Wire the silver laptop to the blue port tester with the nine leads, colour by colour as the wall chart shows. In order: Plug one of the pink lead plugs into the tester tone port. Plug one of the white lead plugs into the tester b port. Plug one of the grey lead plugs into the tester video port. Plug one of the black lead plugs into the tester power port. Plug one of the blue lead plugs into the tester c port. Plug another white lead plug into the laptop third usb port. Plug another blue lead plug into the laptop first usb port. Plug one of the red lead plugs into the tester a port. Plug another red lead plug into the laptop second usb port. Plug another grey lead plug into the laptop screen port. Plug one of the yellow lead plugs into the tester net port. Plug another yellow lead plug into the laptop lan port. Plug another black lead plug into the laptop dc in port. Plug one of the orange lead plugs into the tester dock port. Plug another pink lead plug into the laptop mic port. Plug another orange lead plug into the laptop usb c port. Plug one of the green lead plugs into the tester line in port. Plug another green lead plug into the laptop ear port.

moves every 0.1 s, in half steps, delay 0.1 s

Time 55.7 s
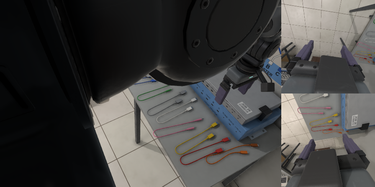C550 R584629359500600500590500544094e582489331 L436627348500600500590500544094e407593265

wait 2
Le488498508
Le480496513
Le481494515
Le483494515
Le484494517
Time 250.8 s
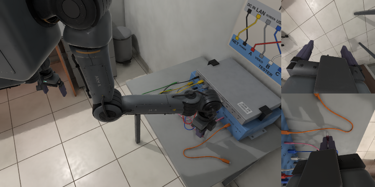C550 R573692355507599493425500433008e479630350 L394698418500600500598500482094e336625355

R515492468500466500500
R515494468500466500500
R515494468500464500500
R515492468498464501500
R515492468498464501500
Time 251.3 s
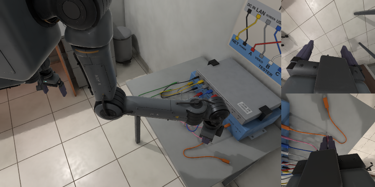C550 R577690346509600496453500412008e482630352 L394698418500600500598500482094e336625355

R515494468500464500500
R515494468500464500500
R514492466500466500500
R512492467500466500500
R514492470500464500500
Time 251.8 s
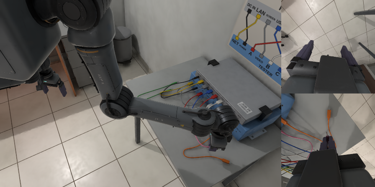C550 R581688337510600499486500401008e488630353 L394698418500600500598500482094e336625355

R513492473500464500500
R512490476500464500500e529492492
R510492481500464500500
R512492485500466500500
R511492490500468500500
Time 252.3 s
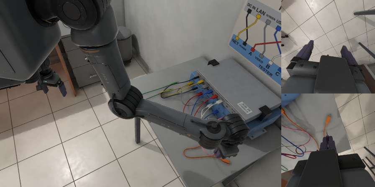C550 R584685330510599502521500402008e495628352 L394698418500600500598500482094e336625355

R509490495500472500500
R509484504500480500500
R515476517500488500500
R519466542
R518458570
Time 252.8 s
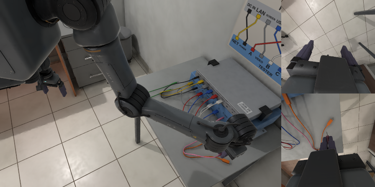C550 R588681330509599505543500410008e501627353 L394698418500600500598500482094e336625355

R520460587
R526468590
R535478581
R544490572
R544504558
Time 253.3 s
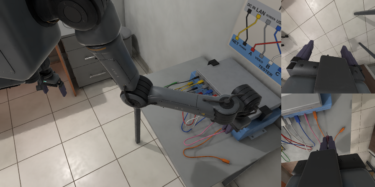C550 R594672352509600504543500410008e504625361 L394698418500600500598500482094e336625355

R534522539
R520530521
R509526509
R504516503
hold
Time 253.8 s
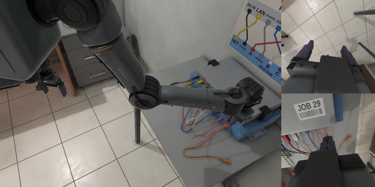C550 R602677362509600504543500410008e510623358 L394698418500600500598500482094e336625355

R500502500
hold
hold
hold
R506500503
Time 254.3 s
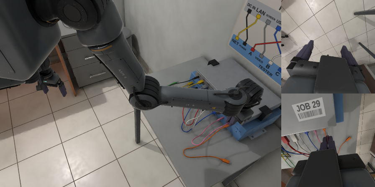C550 R602678362509599504543500410008e510623357 L394698418500600500598500482094e336625355

R510500506
R512498505
R509498504
R512498505
R518496509501498497500
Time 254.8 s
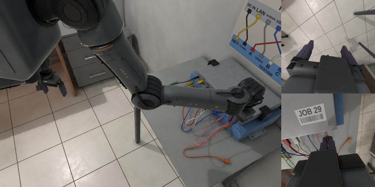C550 R605678363509599504543500410008e512622357 L394698418500600500598500482094e336625355

R521494510
R525492510502500495500
R526490511
R525488510
hold
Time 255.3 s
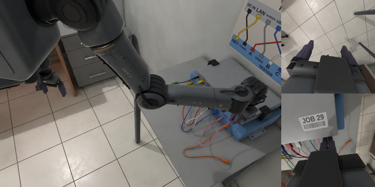C550 R608678365509599504544500410008e516620356 L393698417500600500598500482094e336625355

R519490506
R504494500501500497500
R495498496500500500500
R493500495
R491500496
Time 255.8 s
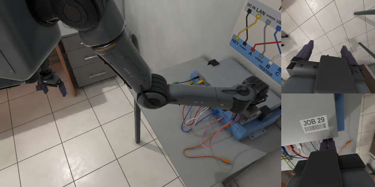C550 R609678366509599505544500410008e516620356 L394698418500600500598500482094e336625355

hold
R493500495499500503500
hold
hold
hold
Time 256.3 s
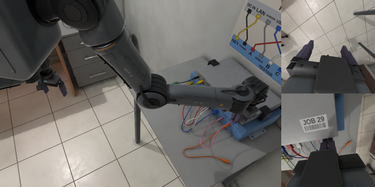C550 R608678365509599505544500410008e516620356 L394698418500600500598500482094e336625355

R493500495498500501510
R493500495498500501508
hold
hold
hold
hold
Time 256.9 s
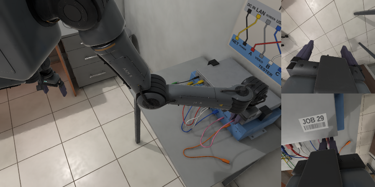C550 R608678365509599504544500410016e515621356 L394698418500600500598500482094e336625355

R498490501
R496474500
R493468495500502500500
R490472489500504500500
R485482481500510500500
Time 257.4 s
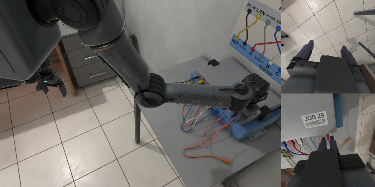C550 R607673364509599504543500410016e514621358 L394698418500600500598500482094e336625355

R479492468499518498500
R472500454501524497500
R466504443501530497500
R462506439500532496500
R461504437500534496500
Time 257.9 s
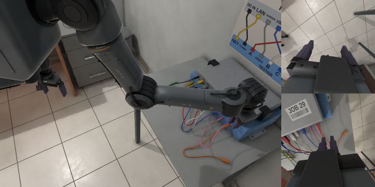C550 R600671354512599503525500403016e506625358 L394698418500600500598500482094e336625355

R462504439500534496500
R464504440500532496500
R468504447500528496500
R474504457501524497500
R482502469501518497500
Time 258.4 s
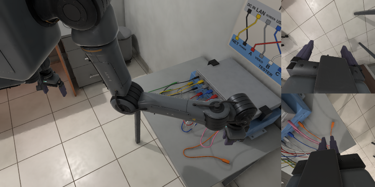C550 R590672337517599499495499400016e495628356 L394698418500600500598500482094e336625355

R490502480499510498500
R494500489500504500500
R498500496500502500500
R500500500
hold
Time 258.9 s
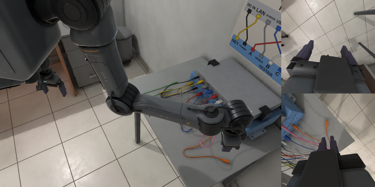C550 R587672332518598497485500401016e492629355 L394698418500600500598500482094e336625355

hold
hold
R508504498501506502506
R519510497502514504500
R529514496500520504500
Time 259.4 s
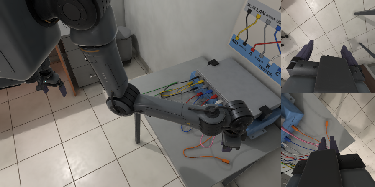C550 R588673332517599497482500402016e492629355 L394698418500600500598500482094e336625355

R534516496501526506500
R529518496503526505500
R524518499503520505500
R517524498502512504500
R512530498500506500500
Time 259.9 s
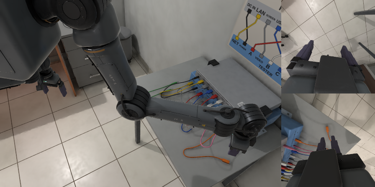C550 R596678331510599496462500408022e501626349 L394698418500600500598500482094e336625355

R506548499500504500500
R503566501e505496479
R501572502
R500570500
R500560500
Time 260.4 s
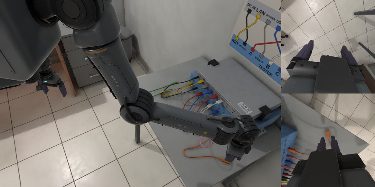C550 R597695331510599496459500409022e504625345 L394698418500600500598500482094e336625355

R500546500
R500532500
R500522500
R500510500
R500502500
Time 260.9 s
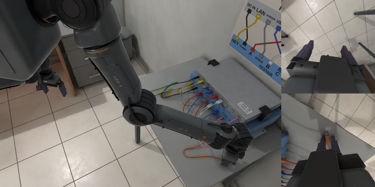C550 R597705331510599496459500409022e506624343 L394698418500600500598500482094e336625355

hold
hold
hold
R500500500500500500478
hold
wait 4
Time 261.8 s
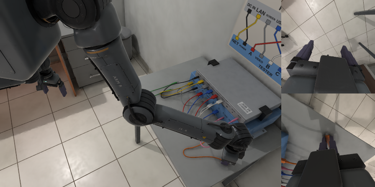C550 R597705331510599496459500409012e506624343 L394698418500600500598500482094e336625355

hold
Re500504518
Re500506531
Re500504531
R501500502e503502528
Re508500528
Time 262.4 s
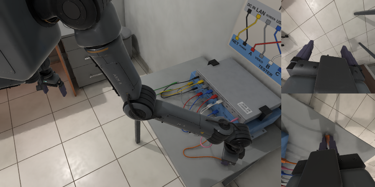C550 R597705331510599496459501409012e506624348 L394698418500600500598500482094e336625355

R500496500e506500524
R499482498e497502513
R495472496500498500500
R488474490500492500500
R479478481500484500500
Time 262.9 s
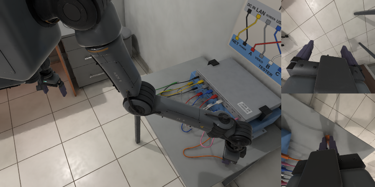C550 R597701330511599496461500408012e506625353 L394698418500600500598500482094e336625355

R469474471500476500500
R459470465498470501500
R454468467498466501500
R451468476501464502500
R452468489501464502500
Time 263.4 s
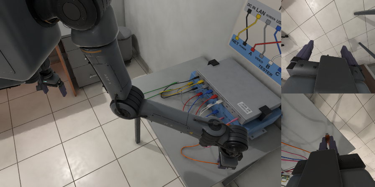C550 R586692322511599498487500401012e496628351 L394698418500600500598500482094e336625355

R451468501500466500500
R447468514500466500500
R446468526500466500500
R451470532500466500500
R458472535501466502500
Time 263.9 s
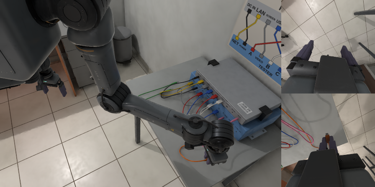C550 R572683325512599502521500402012e484630359 L394698418500600500598500482094e336625355

R466474535501468502500
R478478536500474500500
R486480543500484500500
R494480555
R508478572501498502500
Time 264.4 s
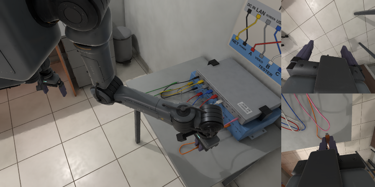C550 R564676336511599505543500410012e477630367 L394698418500600500598500482094e336625355

R522476586
R533478591
R540482587
R548486581
R557492572
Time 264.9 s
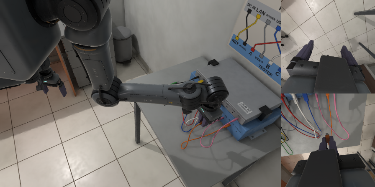C550 R572671360510599505543500410012e477630365 L394698418500600500598500482094e336625355

R565498561
R570502552
R570502545
R565508539
R548520527
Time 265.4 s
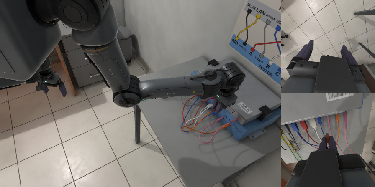C550 R591671375509599505543500410012e495628364 L394698418500600500598500482094e336625355

R529530517
R514528509
R506518503
R503508501
hold
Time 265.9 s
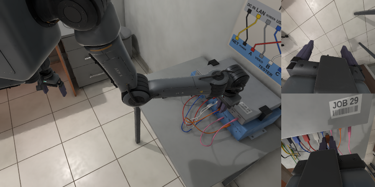C550 R597677379510599505543500410012e502626363 L394698418500600500598500482094e336625355

R500502500
hold
hold
R504500503499500498500
R507500505
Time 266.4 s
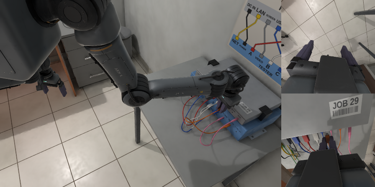C550 R597677379510599505543500410012e502626363 L394698418500600500598500482094e336625355

R509500504
R509500504502500499500
R512498505
R513496507501500497500
R517494507
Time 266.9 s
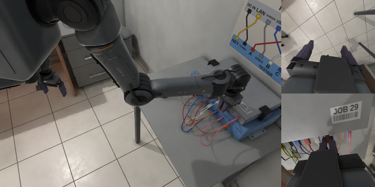C550 R599678380510599505543500410012e504625363 L394698418500600500598500482094e336625355

R520492508502500495500
R523490510
R525490510
hold
R517490507
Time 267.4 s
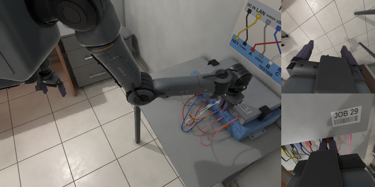C550 R601678381510599505543500410012e506625363 L393698417500600500598500482094e336625355

R508494503502500495500
R499498498501500497500
R496500497500500500500
R496500497
R495500498
